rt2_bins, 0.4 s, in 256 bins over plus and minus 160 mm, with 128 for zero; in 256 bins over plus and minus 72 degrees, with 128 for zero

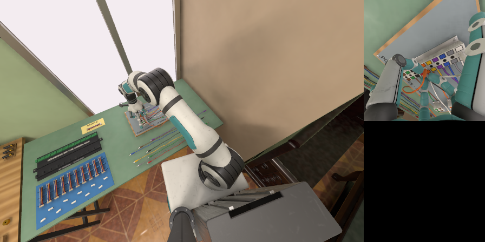R 597 305 50, -13 -5 -99, 30 -95 0, 17, tips 0 -17 133, 111 -36 130, 10 13 133, -9 13 133, -112 -36 130. Base. Camera 9 169 832, 50 -16 -85, -29 -96 0

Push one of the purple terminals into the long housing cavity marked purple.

0 127 128 155 130 123 129 229 128 130 128 129 127 128 128 128 128 128 128 128 128 128 128 128 128 128
